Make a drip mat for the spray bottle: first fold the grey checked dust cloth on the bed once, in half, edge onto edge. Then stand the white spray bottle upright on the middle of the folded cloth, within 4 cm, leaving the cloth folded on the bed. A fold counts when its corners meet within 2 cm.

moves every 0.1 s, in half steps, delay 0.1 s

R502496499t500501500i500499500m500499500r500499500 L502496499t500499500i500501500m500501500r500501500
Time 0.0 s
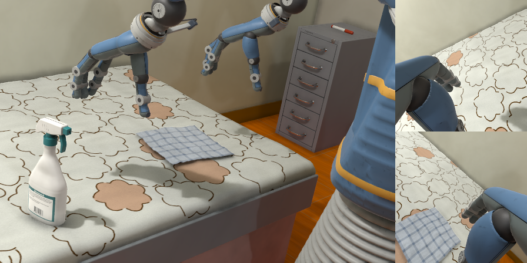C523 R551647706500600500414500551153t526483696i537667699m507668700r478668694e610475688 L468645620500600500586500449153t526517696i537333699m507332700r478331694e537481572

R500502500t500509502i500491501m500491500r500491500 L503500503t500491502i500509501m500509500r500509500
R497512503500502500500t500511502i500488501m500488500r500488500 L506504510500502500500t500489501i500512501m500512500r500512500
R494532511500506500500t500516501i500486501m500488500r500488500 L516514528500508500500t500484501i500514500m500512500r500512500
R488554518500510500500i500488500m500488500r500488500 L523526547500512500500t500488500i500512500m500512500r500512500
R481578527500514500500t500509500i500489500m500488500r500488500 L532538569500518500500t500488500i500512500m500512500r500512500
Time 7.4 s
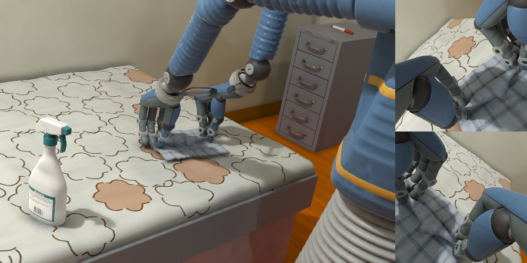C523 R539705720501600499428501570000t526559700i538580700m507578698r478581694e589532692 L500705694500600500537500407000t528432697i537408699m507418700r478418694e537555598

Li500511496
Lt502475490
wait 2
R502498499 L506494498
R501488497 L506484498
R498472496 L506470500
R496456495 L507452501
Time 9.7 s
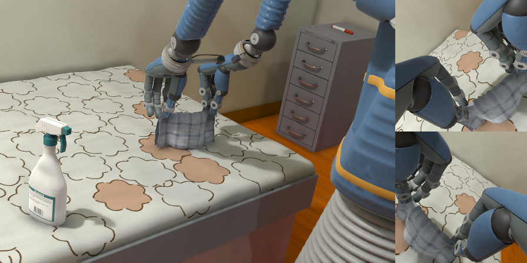C523 R538680719500600500428500570000t527559700i538580700m508578698r478581694e592508687 L502680695500600500537500407000t528432697i537408699m506418700r478418694e538528599

hold
hold
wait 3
R503502492503500503500 L506502493503500501500
R509510485506500504500 L509512485506500504500
R517526472512500508500 L517528474512500508500
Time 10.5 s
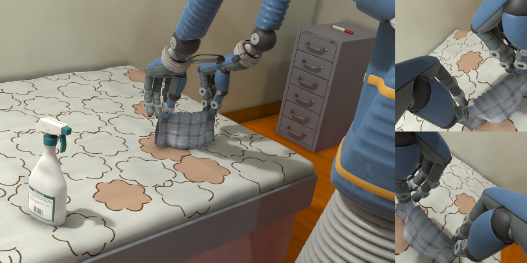C523 R538680719500600500428500570000t527559700i538580700m508578698r478581694e592508687 L502680694500600500537500407000t528432697i537408699m506418700r478418694e538528599

R525540462517500510500 L524540462517500510500
R530550451521500513500 L531548453520500511500
R533554448522500512500e473590481 L533552448521500513500
R534554445521500513500e481596495 L535552447521500513500
R536552446521502513500e483604496 L538552446521500513500e482564483
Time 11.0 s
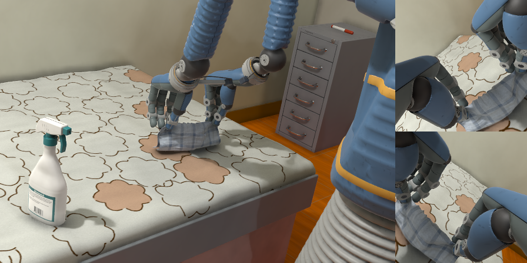C523 R543688713492599511429486569000t527559700i538580700m508578698r478581694e587519682 L506688688492599512537514408000t528432697i537408699m506418700r478418694e537531598

R538550444521500513500e490610502 L538550446521500513500e466572469
R539548441521500513500e494610502 L537546442518500512500e466574464
R538544439518500512500e500610506 L537542442517500510500
R538536444517500510500e505598511 L538536444515502509500
R538530444515500509500e505592502 L538532444514502507500
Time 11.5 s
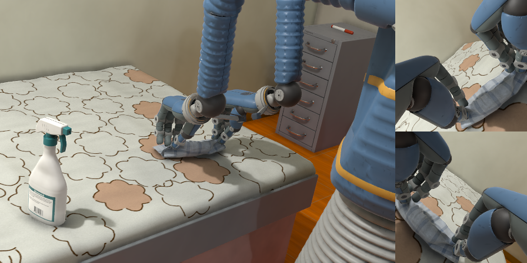C523 R550698702482595526431469566000t526559700i538580700m508578698r478581694e585540681 L513698678482595526535531412000t528432697i537408699m506418700r478418694e533542594

R536526446512500508500e508584503 L536530444511502506500
R531518453509500507500e509566507 L529518456510500504500
R522512465506500504500t503535488i498488496e512550513 L523512467506500504500t501476490m501509496
R514508481503500503500t502524491i498497499m499502499r499506500 Lt500486494i499506498m501502498r500495500
Rt501504496i499510500m499514500r500510499 L507502491t499506499i500497500m501489499r500485500
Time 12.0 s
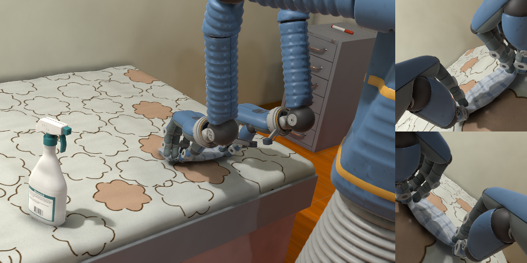C523 R556703692477591535434459563000t526559700i538580700m508578698r478581694e586556682 L520703668477591535532541415000t528432697i537408699m506418700r478418694e530552590

R503502497t501491499i499520500m500517501r500516500 L501498497500500500500t498520501i500490501m501487500r500488499
Rt500483500i500519499m500516501r501511499 Lt498523501i500489501m500480500r500484500
Ri500516499m500514501r500513500 Li500492501m500486501
Rt500486501i500505500m500508501 Lt500511501m500492500
Rt500488501 Lt500509501
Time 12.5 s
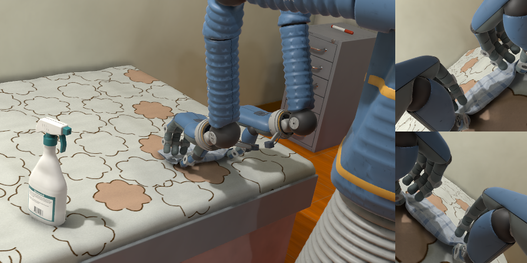C523 R557703692476590536434458562021t526554697i537602700m507599699r478598693e586557682 L520703667476590535532542415024t526448697i537397700m507398699r478398694e530553590

Rt500488501i500499500 Lt500509502
Rt500488502 Lt500509502
Rt500488503
Rt500488503 Lt500509502
hold
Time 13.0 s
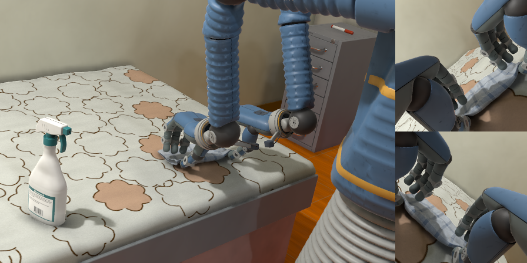C523 R556703692476590536434458562028t526549696i537603700m507603700r478604693e586557683 L520702667476590535532542415028t526451697i537397700m507397699r478396694e530552590

Rt501488503 Lt500509503
Rt501487503 Lt500510503
R507502495 L504500494
R508494493 L507492491
R510480487t501487503 L511474485t500510502
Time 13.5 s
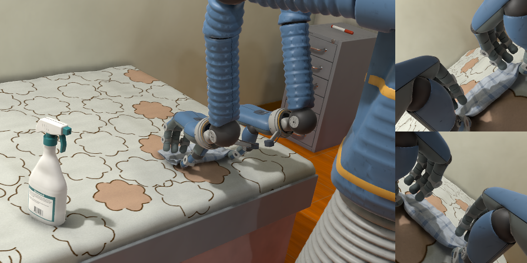C523 R556702692476590535434458562029t526548698i537603700m507603700r478604693e586556683 L520702667476590535532542415030t526452698i537397700m507397699r478396694e530552590

R514460481 L515450479
R517442478 L513428473500502500500t500503500
R518426480t499504499 L506416467t500495498
R522418485t499509498 L488414455496508500500t500501498i500492500m500493500r500492500
R530416494t499510498 L464418443493514499500t500509499i500485500m500486500r500486500
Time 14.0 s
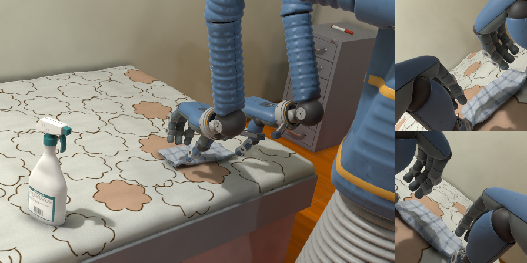C523 R559693688476591535434458562038t527538700i537603700m507603700r478604693e585550682 L522691662476590535531542415036t527458699i537397700m507396699r478396694e529542589

R541412509 L439420430490520497500i500487500m500487500r500487500
R550408523 L422422420488524496500
R551410531 L415422414488526496500
R550418532 L411422413486526497500r500499500
R541436526 L410424411486526497500
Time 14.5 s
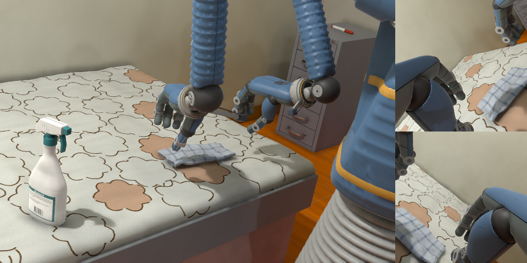C523 R568674691476591535434458562030t526546698i537603700m507603700r478604693e586534685 L509675647482593532518535408060t526468698i537382700m507382699r478382694e523521577

R529456518 L411424413486524497500
R518472512 L410424411487524499500
L409422414487524499500
L408424412487526499500e496446437
L408424412487526499500e504454462
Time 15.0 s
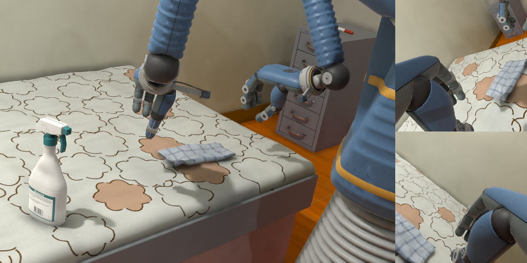C523 R573667695476591535434459562030t526546698i537603700m507603700r478604693e589526689 L492660629489596526500527404061t526469698i537382700m507382699r478381694e518503558

L410424411487524499500
L411424413485524500500
L413424414484524498500
L413424414484526498500
L413426414484524498500
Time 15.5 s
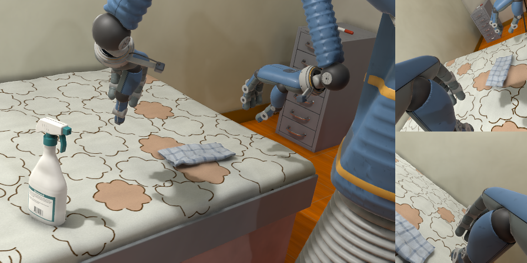C523 R573667695477591535434458562030t526546698i537603700m507603700r478604693e589526689 L475646612494598521483519403061t526469698i537382700m507382699r478381694e520494552

L413426413483524500500
L411430413483526500500
L410436411483526500500e477546490
L408448408483528500500
L407462404483526500500
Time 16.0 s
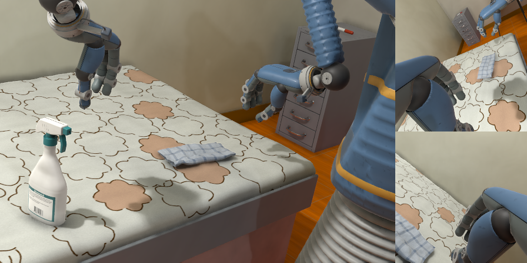C523 R573667695477591535434458562030t526546698i537603700m507603700r478604693e588526689 L455631592499599511463509408061t526469698i537382700m507382699r478381694e519496552

L412482406485526500500
L423502417487522501500
L442516433490518502500
L461518453493512503500
L480512472493508503500
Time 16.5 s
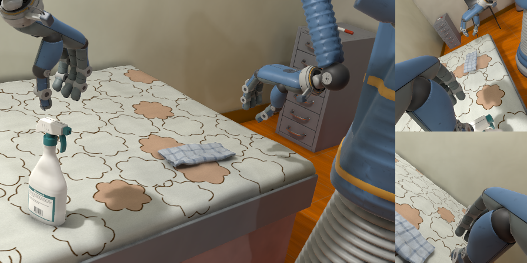C523 R573667695477591535434459562030t526546698i537603700m507603700r478604693e589526689 L439629574501600502448503415061t526469698i537382700m507382699r478381694e510514545

hold
hold
hold
hold
hold
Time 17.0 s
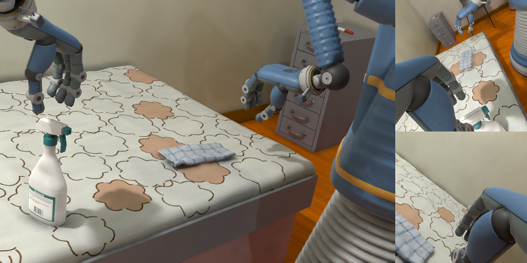C523 R573667695477591535434458562030t526546698i537603700m507603700r478604693e589526689 L437631571501600500445500416061t526469698i537382700m507382699r478381694e509520544

hold
R503500501
L504496500
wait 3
L504506500
L504518500
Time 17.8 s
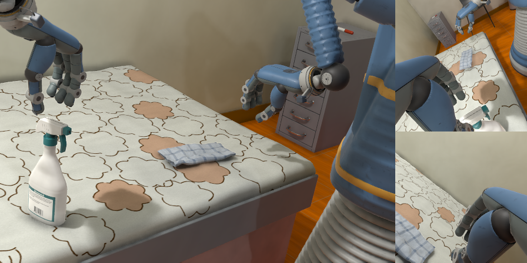C523 R573667695477591535434458562030t526546698i537603700m507603700r478604693e589526689 L437631571500600500445500416061t526469698i537382700m507382699r478381694e509519544

L504538500
L503556501
L503562501
L504558500
L504544500
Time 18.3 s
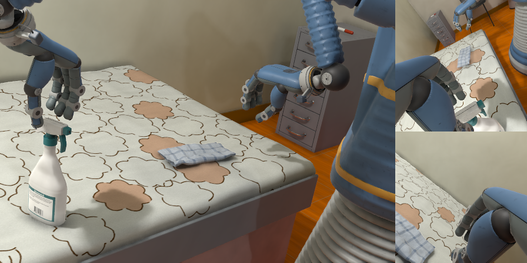C523 R573667695477591535434459562030t526546698i537603700m507603700r478604693e589526689 L437641571501600499445500416061t526469698i537382700m507382699r478381694e508527544

L506530500
L504514500
hold
hold
Lt500495500i500504500m500504500r500504500
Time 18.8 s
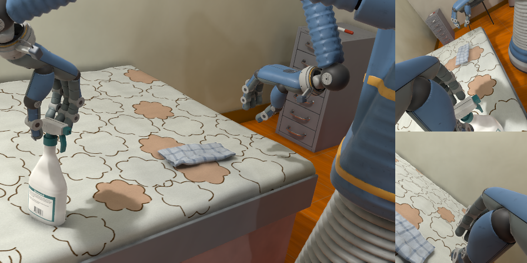C523 R573667695477591535434458562030t526546698i537603700m507603700r478604693e589526689 L437647571501600500445500416061t526469698i537382700m507382699r478381694e507532544

Lt500494500i500505500r500505500
Lt500494500i500505500m500504500r500505500
Lt500495500i500505500m500504500r500505500
Lt500495500i500505500m500504500r500505500
Lt500496500i500505500m500504500r500505500
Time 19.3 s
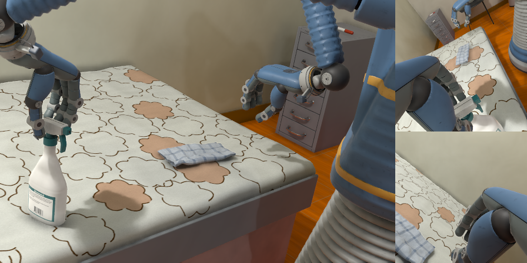C523 R573667695477591535434458562030t526546698i537603700m507603700r478604693e589526689 L437647571500600500446500416048t527462698i537388700m507387699r478387694e507532544

Lt500495500i500505500m500504500r500505500
Lt500495500i500505500m500504500r500505500
Lt500495500i500505500m500504500r500505500
Lt500495500i500505500m500504500r500505500
Lt499495500i500505500m500504500r500505500
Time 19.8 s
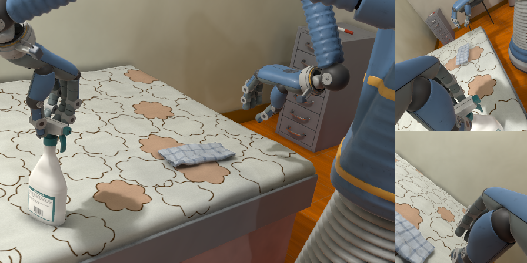C523 R573667695477591535434458562030t526546698i537603700m507603700r478604693e589526689 L437647571500600500445500416032t527454698i537397700m507394699r478396694e507532544

Lt499495500i500505500m500504500r500505500
Lt500495500i500501500m500504501r500505500
Lt500495500i500499500m500504501r500505500
Lt500499500m500505500r500505500
Lt500496499i500504499m500502499r500502500
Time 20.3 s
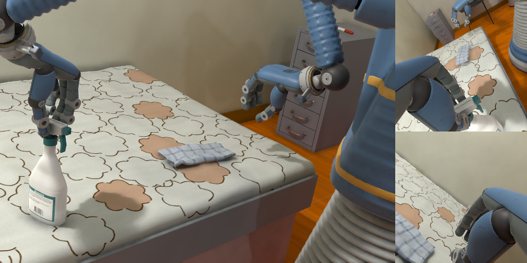C523 R573667695477591535434458562030t526546698i537603700m507603700r478604693e589526689 L437647571500600500445500416022t526447699i537399700m507400700r478404694e507532544

Lt501486496i500510498m500504498r500501500
Lt502476492i500514496m500506497
Lt503473491i499515495m500508497
L504490500i499516495r500501500
L504480500m500509497
L504464500e498498490
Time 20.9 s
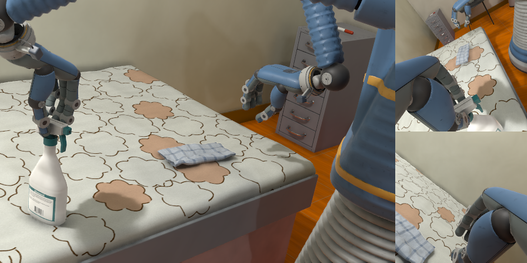C523 R573667695477591535434459562030t526546698i537603700m507603700r478604693e589526689 L437647571501600500445500416018t526445698i537401700m507401700r478406694e507532544

L504448500
R504496500 L504434500
L505428502
L503440503
L503456503
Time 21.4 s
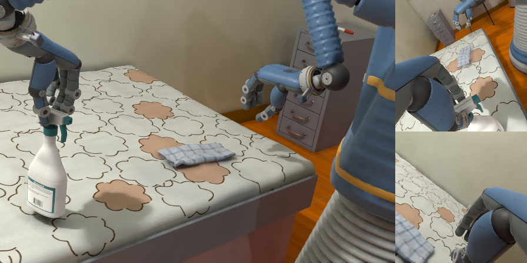C523 R573667695477591535434458562030t526546698i537603700m507603700r478604693e589526689 L437639571500600500446500416018t527445698i537401700m507401700r478407694e508524543

L504474500500500500500
hold
hold
hold
L504490500
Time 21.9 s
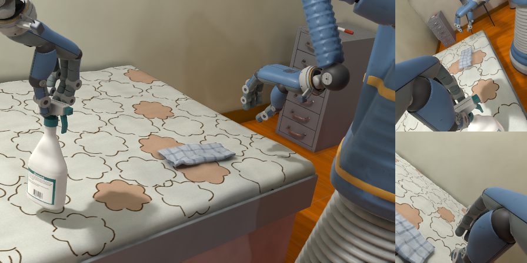C523 R573667695477591535434459562030t526546698i537603700m507603700r478604693e589526689 L437634571500600500446500416018t527445698i537401700m507401700r478407694e509521543

hold
L505490502
hold
hold
L507490501
hold
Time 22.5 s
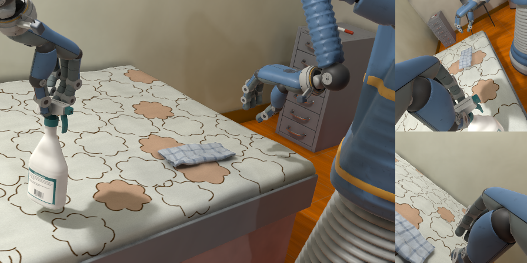C523 R573667695477591535434458562030t526546698i537603700m507603700r478604693e589526689 L437634571500600500446500416018t527445698i537401700m507401700r478407694e509521544

hold
L504490500
L505490502t502475492m501509496
L510490509500498500500
L518490518500494500500
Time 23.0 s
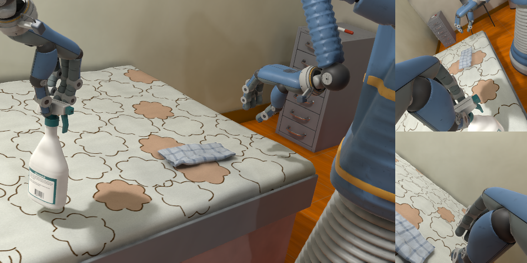C523 R573667695477591535434458562030t526546698i537603700m507603700r478604693e589526689 L437634572500600500446500416018t526445698i537401700m507401700r478407694e509520544

L536490540500488500500
L552488559501484502500
L569488580501480502500
R503498501 L580486591500476500500e538432556
L585486597500474500500e540436557
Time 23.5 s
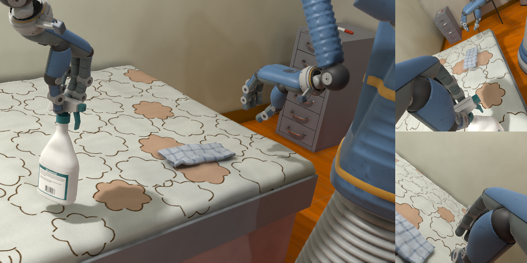C523 R573667695477591536434459562030t526546698i537603700m507603700r478604693e589526689 L444635580500600500453500412018t526445698i537401700m507401700r478407694e513510551

L588488598501472497500e543442554
L588488600502472499500e545448557
L588488600502472499500e546454555
L586488601502474499500e548458554
L586488599500474500500e549464556
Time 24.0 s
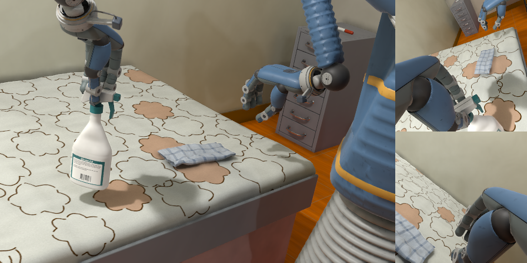C523 R573667695477591535434459562030t526546698i537603700m507603700r478604693e589526689 L461634601500600500472500404018t526445698i537401700m507401700r478407694e524494563

L586488599502472499500e550466553
L586488601502472499500e552470552
L588488600502472499500e553472550
L588488600502472499500e553476550
L588488598502472499500e553480552
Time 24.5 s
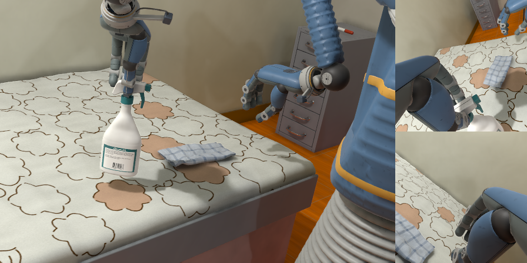C523 R573667695477591535434459562030t526546698i537603700m507603700r478604693e589526689 L478634622500600500493500400018t526445698i537401700m507401700r478407694e536483573

L586488599502472499500e555484551
L586490599502472499500e541484533
L586490601502472499500e532486519
L586490599502472499500e517488506
L586488599503472501500e516492508
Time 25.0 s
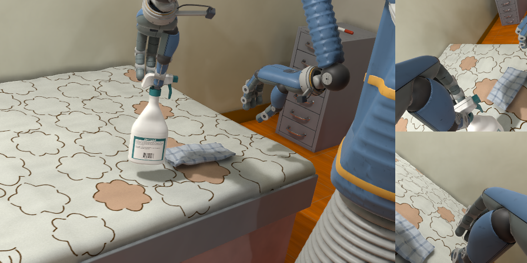C523 R573667695477591535434459562030t526546698i537603700m507603700r478604693e588526689 L495634643500600499515499401018t526445698i537401700m507401700r478407694e548477582

L586488599503474501500e521498520
L586488601503474501500e538504541
L586488601503474501500e558510558
L585490597502474499500e571514568
L571492579503480501500e564516561
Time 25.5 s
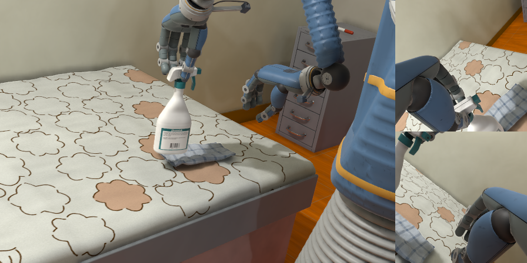C523 R573667695477591535434459562030t526546698i537603700m507603700r478604693e588526689 L512633665500600499535499406018t526445698i537401700m507401700r478407694e558474589

L554490558503486501500e549516545
L537490543503490501500e532516530
L530490535504490500500e522516523
L530490535503490501500e509514516
L529490534503492501500e496514510
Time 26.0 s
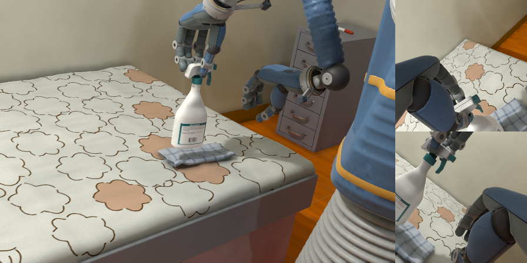C523 R573668695477591535434459562030t526546698i537603700m507603700r478604693e588526689 L523633678500600499546499411018t526445698i537401700m507401700r478407694e572476599

L527494530502494499500e487516505
L523498525502494499500e483518505
L522500523502494499500e478520505
L521498524503494501500e478518505
L522498523502494499500e480520504
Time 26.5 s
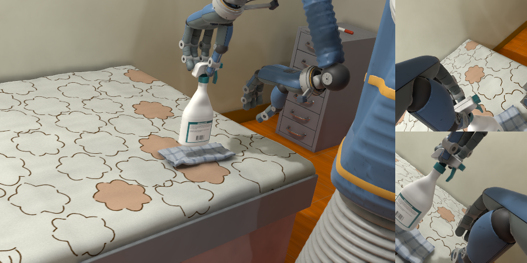C523 R573667695477591535434459562030t526546698i537603700m507603700r478604693e589526689 L529634685500600500552500414018t526445698i537401700m507401700r478407694e573477601

L520510518500494500500e478528509
L517530515500494500500e471542514
L513546510e462554518
L508548503e455554512
L504538500e452548504
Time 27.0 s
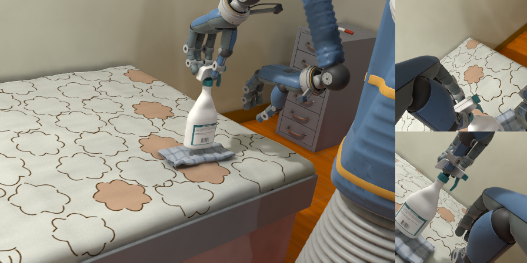C523 R573667695476591535434458562030t526546698i537603700m507603700r478604693e588526689 L532639689500600499555499417018t527445698i537401700m507401700r478407694e570482603

L501524497e459538500
L501514497t501476492i500517495e468530500
hold
L501496497
hold
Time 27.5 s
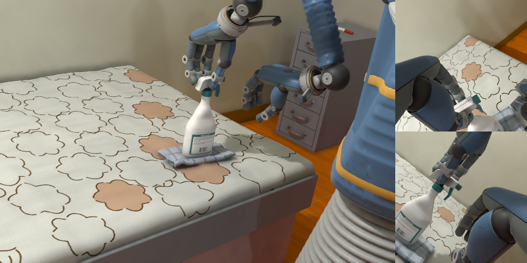C523 R573667695477591535434459562030t526546698i537603700m507603700r478604693e588526689 L533646690500600500555500417018t526445698i537401700m507401700r478407694e562488602

hold
hold
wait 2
L498494494
L498496494
hold
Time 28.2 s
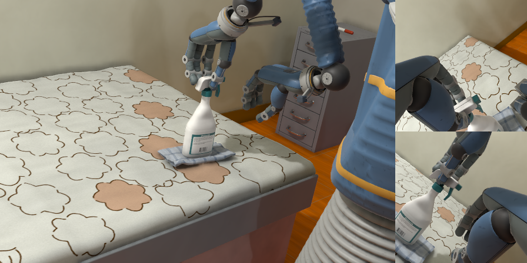C523 R573667695477591535434459562030t526546698i537603700m507603700r478604693e588526689 L533646690500600500555500417018t526445698i537402700m507401700r478407694e562488602

hold
hold
L500500496t501488496i499508497m500505498
Lt501500500i500501500m500501500
Lt500501500i500498500m500498500r500498500
Lt500502500i500497500m500497500r500497500
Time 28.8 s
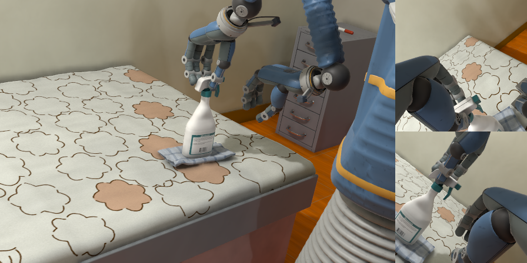C523 R573667695476591535434459562030t526546698i537603700m507603700r478604693e588526689 L532647689500600500555500417020t527447698i537401700m507401700r478407694e561488602

Lt500503500i500496500m500496500r500495500
Lt500509500i500493500m500493500r500488500
Lt500515500i500488500m500487500r500483500
Lm500491500r500487500
Li500495500r500492500
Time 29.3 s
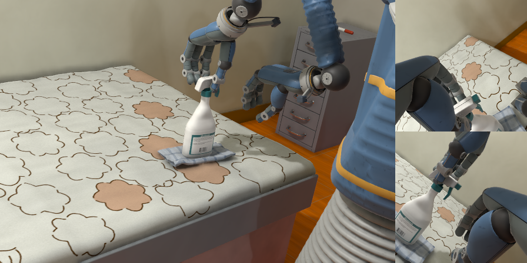C523 R573668695477591535434459562030t526546698i537603700m507603700r478604693e588526689 L532647689500600500555500417044t526459698i537390700m507389700r478391694e561488602

Lt500502500
Lr500499500
hold
L501490497
L501480497
L501460497e508482493
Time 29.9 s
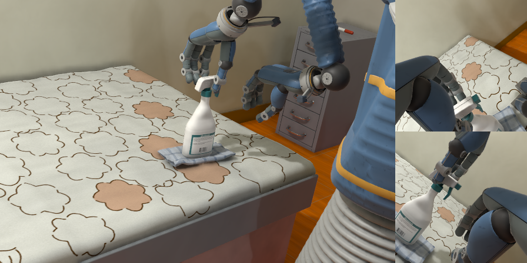C523 R573667695477591535434459562030t526546698i537603700m507603700r478604693e588526689 L532646689500600500555500417050t526463698i537387700m507387700r478386694e561488602

L501438497e511466485
L502420495e514452475
L505410487e518442469
L516410476e511440459
L525418460e509438453
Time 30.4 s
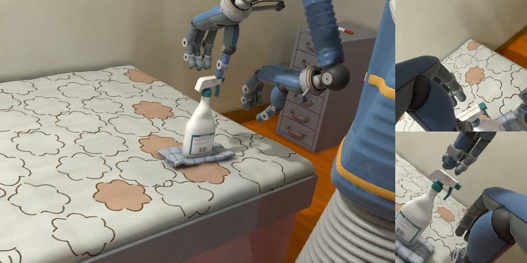C523 R573667695477591535434459562030t526546698i537603700m507603700r478604693e588526689 L533633688499600500555501417050t526463698i537387700m507387700r478386694e563479597

L531434453e511448459
L526456457e515462472
L518476469e515478490
L510490483e514492503
Le513500512
